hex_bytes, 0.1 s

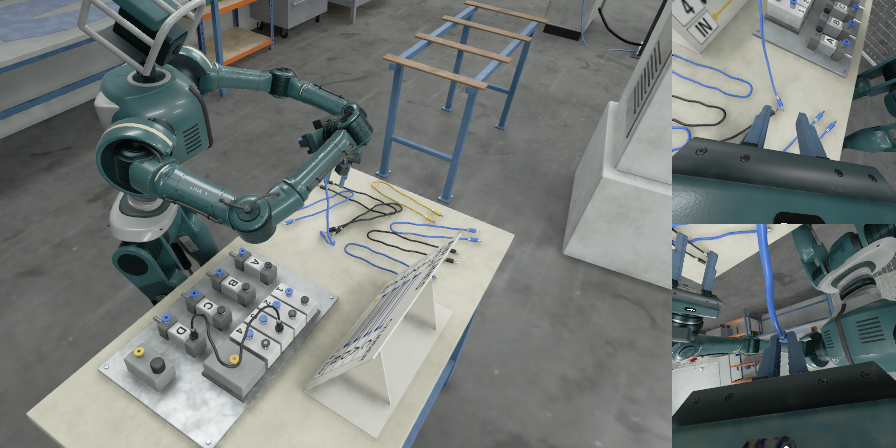R -32 686 1089, -54 58 62, -75 2 -67, 11. L 51 883 1191, -24 71 -66, -94 -1 34, 36. Base. Camera 1038, 4 66 75, 100 -6 0

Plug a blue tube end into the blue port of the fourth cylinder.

78A7EA7D780C7F480AFF77AD8338617DC7D6822ACF800800800
